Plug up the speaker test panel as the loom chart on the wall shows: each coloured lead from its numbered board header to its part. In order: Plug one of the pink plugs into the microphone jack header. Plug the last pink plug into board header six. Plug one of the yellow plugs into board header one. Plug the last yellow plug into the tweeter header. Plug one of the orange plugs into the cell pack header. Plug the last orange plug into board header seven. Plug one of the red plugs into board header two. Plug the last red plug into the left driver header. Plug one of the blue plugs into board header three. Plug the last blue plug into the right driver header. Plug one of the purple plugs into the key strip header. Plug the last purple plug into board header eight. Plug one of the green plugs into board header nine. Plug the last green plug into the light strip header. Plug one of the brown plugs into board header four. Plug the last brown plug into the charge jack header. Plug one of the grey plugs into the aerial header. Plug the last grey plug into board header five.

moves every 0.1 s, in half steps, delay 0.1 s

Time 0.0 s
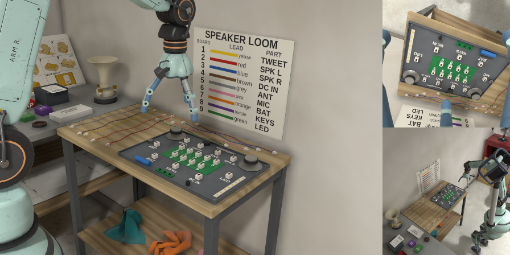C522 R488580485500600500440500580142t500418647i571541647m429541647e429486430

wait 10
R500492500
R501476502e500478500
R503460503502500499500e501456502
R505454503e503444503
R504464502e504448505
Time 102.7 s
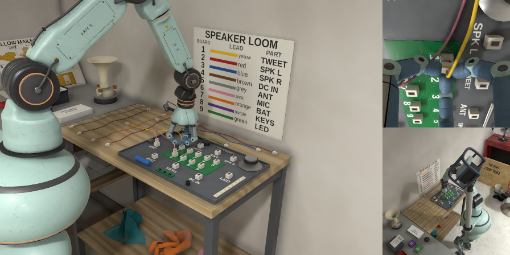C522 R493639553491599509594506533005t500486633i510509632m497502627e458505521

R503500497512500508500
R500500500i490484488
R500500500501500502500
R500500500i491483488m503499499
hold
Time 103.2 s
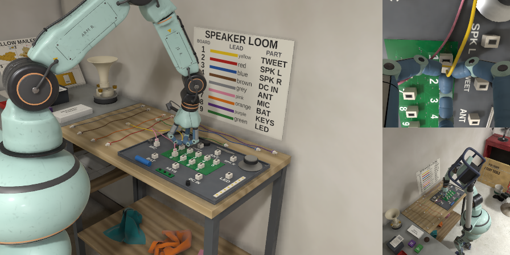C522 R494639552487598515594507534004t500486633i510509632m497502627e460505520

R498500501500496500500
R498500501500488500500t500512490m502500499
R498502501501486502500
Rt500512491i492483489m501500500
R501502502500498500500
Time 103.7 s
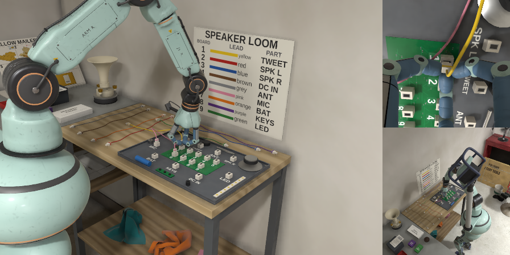C522 R493639553485598514591508541004t500486633i510509632m497502628e460506520

R501504502t500511492i494484490m499501501
R500504500t500509493i495486493m498502502
R500504500t500510493i495486492m498502501
R500504500t500512493i489490491m505497495
Rt500513492i487489489m508495493
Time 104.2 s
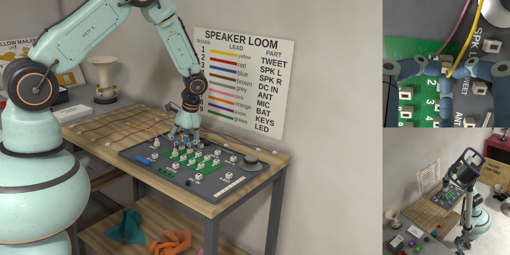C522 R493639553485598514591508541005t500486633i509509632m496503629e461506520

Rt500514491i486488488m508495493
hold
Ri488488489m507495494
R500504500500496500500t500513492i489488490m507496495
R500502500500492500500
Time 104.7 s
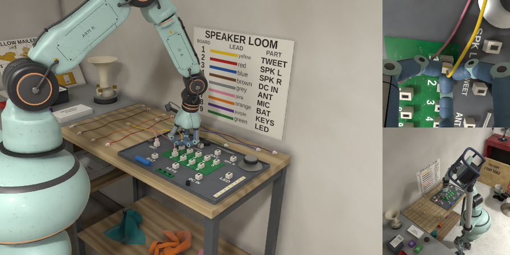C522 R493640553485598514590508542004t500487633i508510632m496503628e461507520

R500504500500490500500t500512493i490488491m506496496
R500504500500490500500
R500506500500492500500t500511493i491489491m504497496
R500508500498498501500t500510493i492489492m504497497
R500510500t500509494i492489493m503498498
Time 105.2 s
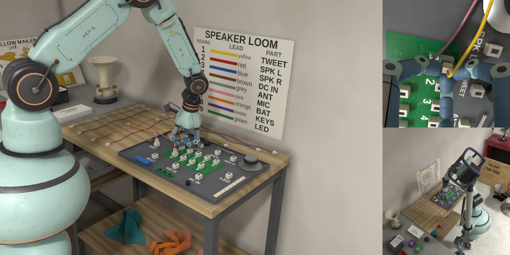C522 R493640553484598513587508548004t500487633i507511632m496502628e461507520

Ri493489494
R500508500
R498508501
hold
hold
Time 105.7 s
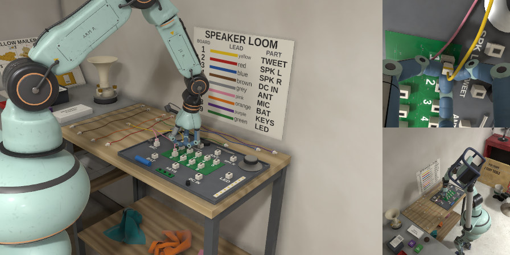C522 R493640553484598513587508548004t500488633i507511632m496502629e461508521

R498506501496500493500
R497504503491498487500
R495504504490496485500
R497504503490494485500t500508496
R497504503494500490500
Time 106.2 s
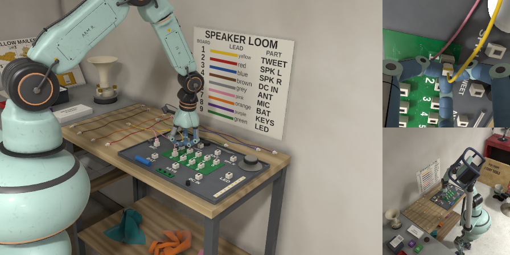C522 R494640553494600506586502550002t500489632i506510632m496502628e458506523

R497506503496506495500t500507496i495490495m502499499
hold
R498508501500498500500
hold
hold
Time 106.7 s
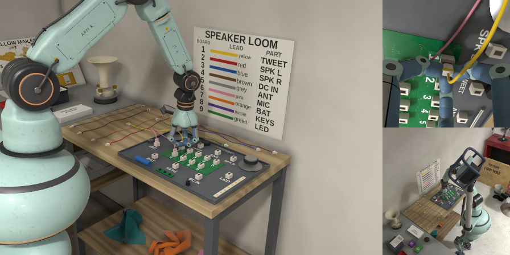C522 R493641553496600505587501549003t500489632i506510632m496502628e457505523

R498506501499504498500t500509495i493489493m505497497
R498504501497508497500t500514490i486485485m511494490
R498506501496514498500t500518487i482482480m516491485
R498510501496514498500i482482480
R500510503497502497500i484483481
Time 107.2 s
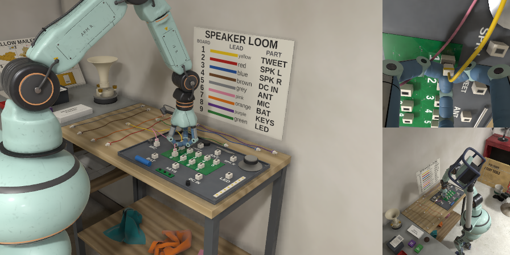C522 R493641552498600503591501542000t500491630i502510630m497501629e457505524

R500510503499492498500m515492484
R501510504t500496504i502492503m501501504
R501512504500502500500
hold
R498512504t500499501i500493501m504501501
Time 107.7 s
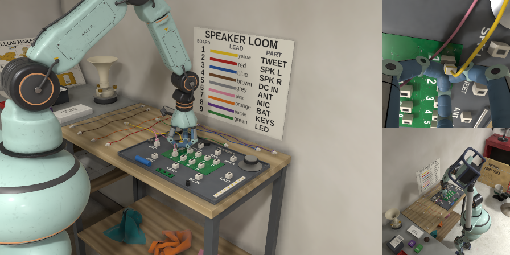C522 R494641552499600503590500544000t500488632i502508632m496499631e457506524

Rt500499501i499493501m504501501
Ri499493501
R497512503t500499501i499493501
R502506499t500505498i497492496m508500496
R505500496t500512493i488487487m516496487
R508498493t500518486i481483476m523492476
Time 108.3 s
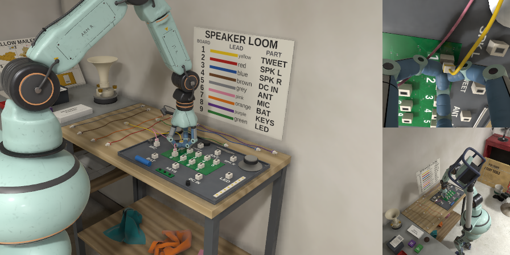C522 R494641552498600503590500544000t500487632i502507633m497497632e457505524

R508494493t500517488i481484478m522492478
R506492495t500513491i485485483m519493483
R506492495t500515490i484484481m521492481
Rt500517487i481483476m523491476
hold
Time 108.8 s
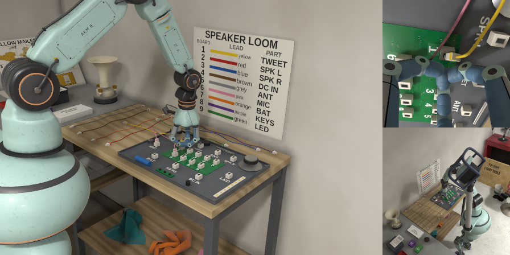C522 R496640551498600503590500544000t500488632i500507632m497498632e457505523

hold
R500500500t500517487
Ri481482476
hold
hold
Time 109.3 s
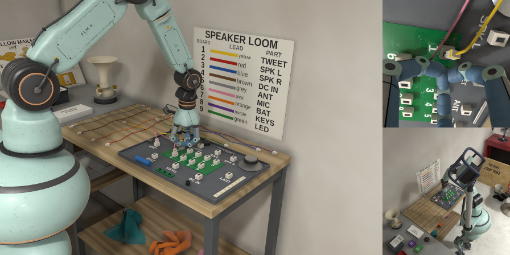C522 R496640551498600503590500544000t500488632i500507632m497498632e457505523

Rm524490476
hold
hold
R500500500497508500500i481483476m523490476
R498500501493516501500t500513490i486486481m518493482
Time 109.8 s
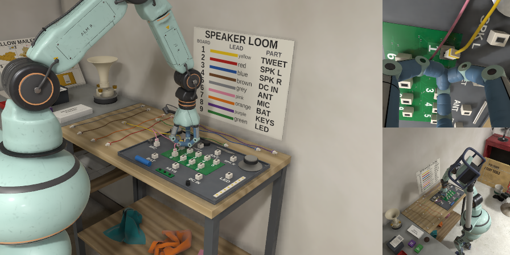C522 R496639551499600502591500541000t500488632i500507632m497498632e457505523

R497500500491520502500t500503497i500494493m502502494
R499502498491520502500t500493501i514502499m488510500
R500502500491518502500t500491502i517504501m485512501
R498500501493520504500t500492502i513504502
R498500501494520502500i508503502
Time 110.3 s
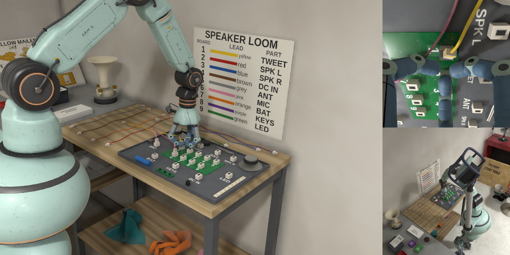C522 R495640551496600495597505523020t500480633i515510632m485508632e457506525

R498500501494518502500
R498500501493518504500
R500500500493518504500m500501500
R500500500493520504500
R497502500493518504500
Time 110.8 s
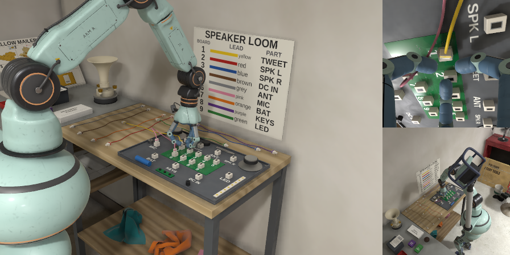C522 R495640551491599489599509505026t500479633i518511633m482510632e458509527

R495502507
R494502511498504501500
R492502512
R491504514
R493504514
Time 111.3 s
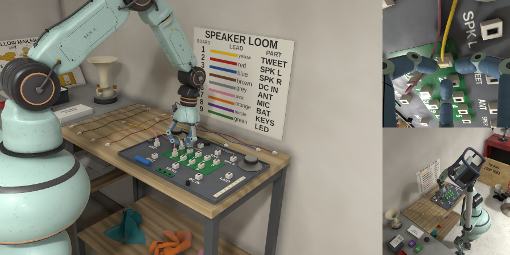C522 R493640553490599488599510500026t500479633i518511633m482510632e458510529

R495502510
R497500505
hold
hold
hold
R497500497506488492500
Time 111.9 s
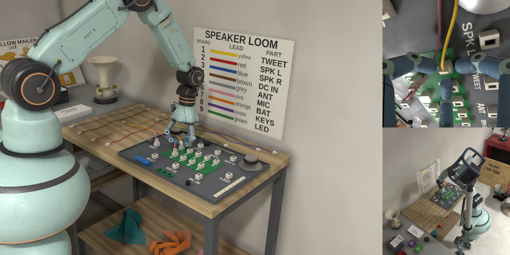C522 R492640555490599488599510500026t500479633i518511633m482510632e457510529

R495500497511480485500
R496500498506486489500
hold
R500500500
hold
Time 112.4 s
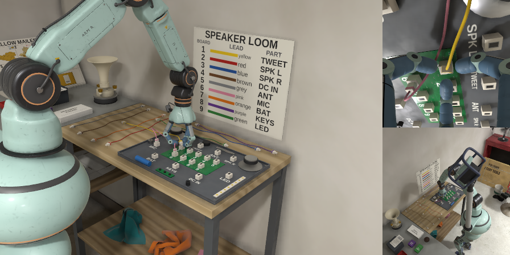C522 R492640554498600492599503510026t500479633i518511633m482510632e455507528

Rt500505500i495497500m504497500
hold
Rt500505500m504497500
Rt500504500i495497499m504498500
Rt500504500i495497500m504498500
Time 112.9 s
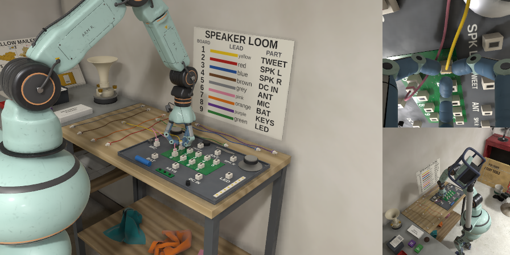C522 R492640554498600492599503510014t500485633i513508633m487507633e455507528

Rt500499500i499499500m504498500
Rt500502498i497498497m503499498
Rt500506495i492495492m507496494
Rt500510493i487492489m510494490
hold
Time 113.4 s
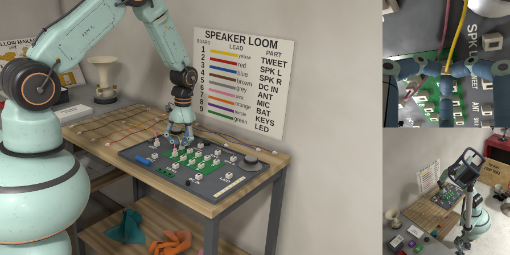C522 R492640554498600492599503510007t500487631i510507631m493504629e455507528

Ri489491492m507496495
Rt500505497i493493495m503498498
hold
hold
R498496501504490499500
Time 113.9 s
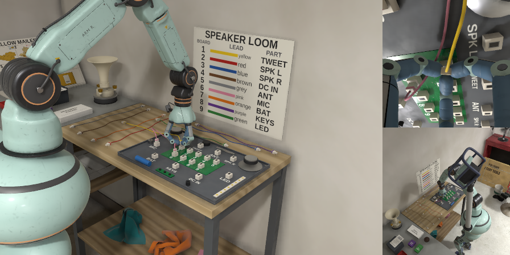C522 R492640554498600492599503510007t500487631i510507632m493504629e455507528

R495492504510480499500
R491494505511476498500
R488498508511474498500
R488502508507484499500
R492504507
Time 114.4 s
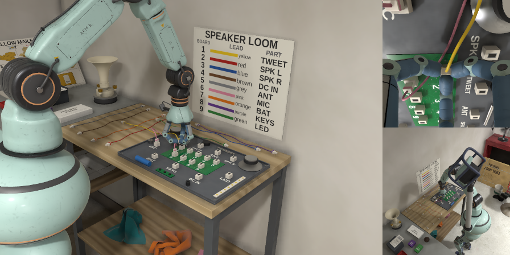C522 R490640556500600500596500529007t500487631i510507632m493504629e453504527

R495508504i494492495
R500510500
R503506497
R506502495
R508500493499500498500
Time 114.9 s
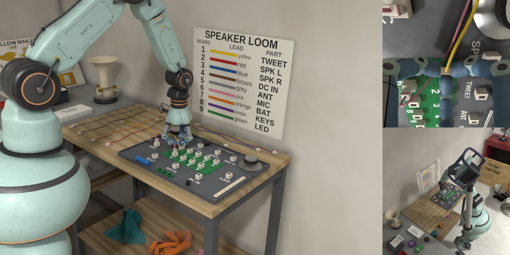C522 R490641556500600501596500529007t500486632i510507632m493504629e454505527

R508500493497500497500
R508498493496500495500t500507496i493492493
R509498492495500494500t500508495i491492492m504498497
R509500492495500494500t500510493i488492490
R509500492496500495500m505497497
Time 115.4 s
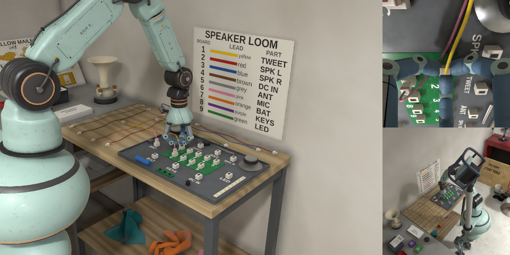C522 R491641555504600497596497529006t500485632i513505632m496502627e453505528

Rm504498497
R502502496t500509495
R497502500
R495500504
R495498504t500511494i484492489m505497496
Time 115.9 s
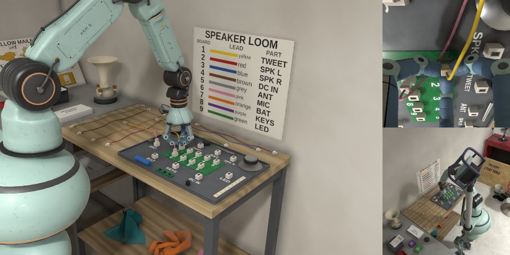C522 R491641555505600496596496529005t500487631i512506633m496503627e453505528

R495494504
R498488501503500503500
R503484497505500506500
R506488495505500506500t500506496i489493492m502498499
R508494493505500506500
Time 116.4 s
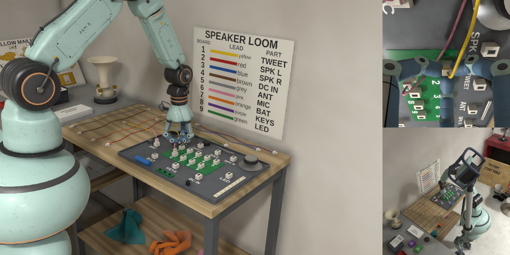C522 R491638555502600499596498529005t500487632i512507633m496503627e453503526

R508498493504500505500
R506500495
hold
hold
hold
R500502497511498501500
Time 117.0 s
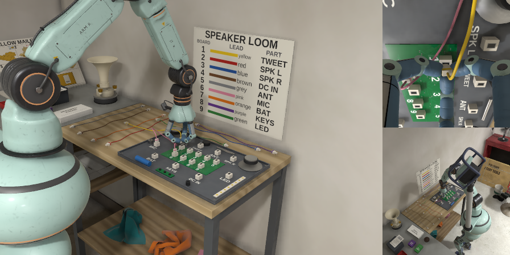C522 R492638554500600501596500529005t500487632i511508633m496503628e454503525

R502502493525498502500
R505504490531498502500t500507495m503497497
R506508492528498499500
R505508496517500498500t500506496i490492492m503498498
R503504500
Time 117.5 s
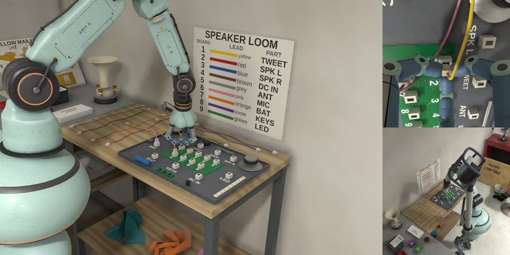C522 R493639553499598522595494530005t500487632i511508633m496503628e457502519

hold
Rt500507496i489492492m503497498
hold
hold
R498502501501498502500
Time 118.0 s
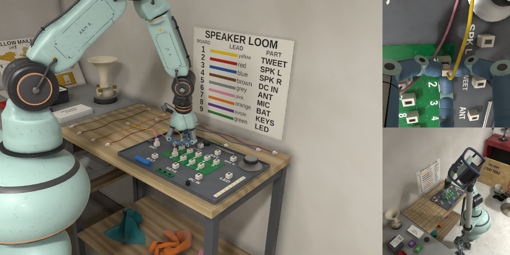C522 R493639553499597523595494530005t500487632i511507633m496503628e458502519

hold
hold
R498502501
hold
R500504500t500508495i488492491m504497497
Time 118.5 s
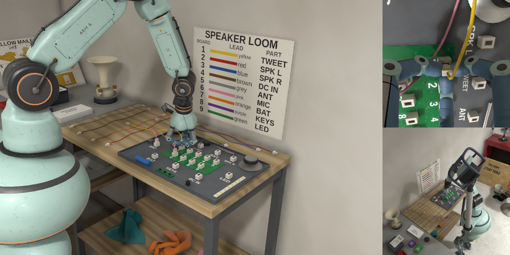C522 R493640553498597523595494531005t500487632i511508633m496503628e458503519

Rt500509494i487491489m505496496
Rt500510493i486490488m507496495
Rt500511493i485490488m507495495
Rt500509495i487491490m505496497
hold
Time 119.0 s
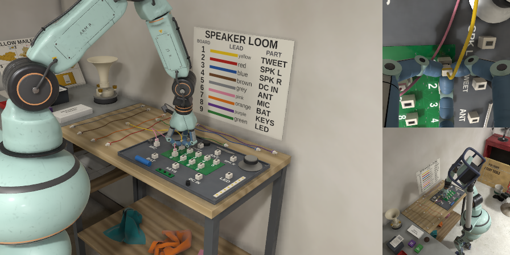C522 R493640553498597523595494531005t500488632i511508633m496503628e458503519

R500500503t500510494i486490489m506496496
Rt500511493i485490488m507495495
R501500502
R501502502t500510494i486490489
Rm506496496
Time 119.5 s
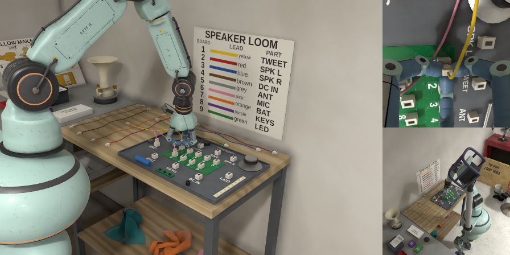C522 R493640553498597523595494531004t500488632i510508634m496503628e458503519

R500504500t500508495i488491491m505496497
Rt500509494i487490490m505496496
R500504500
Rm505496497
Ri488491491
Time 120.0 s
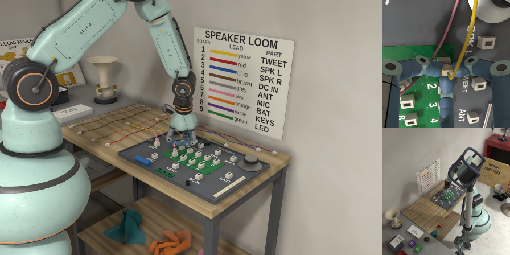C522 R493640553498597523595494531004t500488632i510508634m496503628e458503519

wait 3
Rt500508495
Rm504497497
hold
R497504500
hold
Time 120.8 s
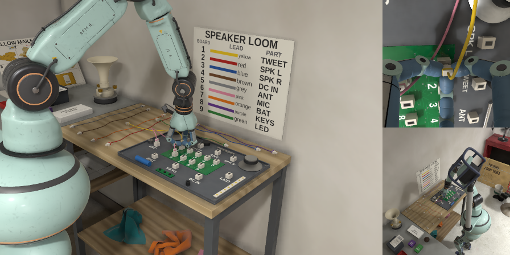C522 R493640553498597523595494531004t500488632i510508634m496503629e458503519

R500504500
hold
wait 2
R500502500
hold
hold
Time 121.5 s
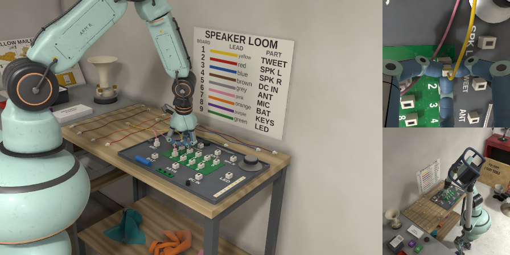C522 R493640553498597523595494531004t500488632i510508634m496503629e458503519

R498500501
hold
R500502500
hold
hold
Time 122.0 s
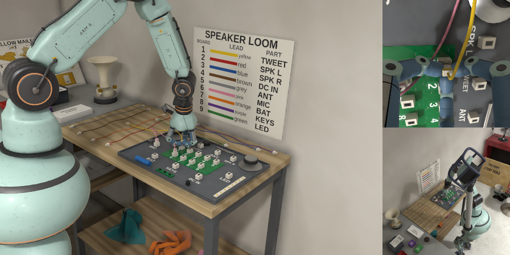C522 R493640553498597523595494531004t500488632i510508634m496503629e458503519

R500500500
R500498500
R498498501499498498500t500507496i490492492m503497498
R498498501499496498500t500506497i492493494m502498499
R500498500500494500500
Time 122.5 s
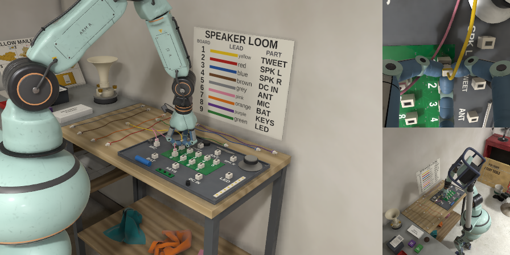C522 R493639553499597523595494532004t500488633i510508634m495503629e458502519

Rt500506496i491492493
R500500500500498500500i492493494
Rt500506497m501498499
Rt500505497
hold
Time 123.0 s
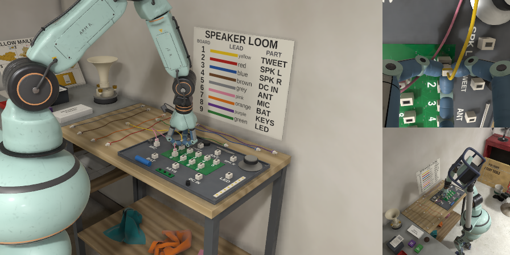C522 R493639553498597523594494534005t500488633i510508634m495503629e458502519

Ri493493495m501499500
hold
hold
R499502498
R499504498
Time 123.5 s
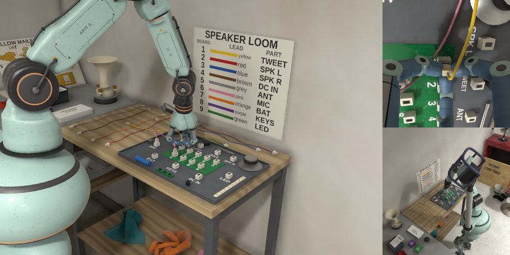C522 R493639553498597523594494534005t500488633i510509634m495503630e458502519

R500504500
R500504500
R500506500
R500506500t500506497i492493494m502499499
R500500500t500506496i491492493m503498498
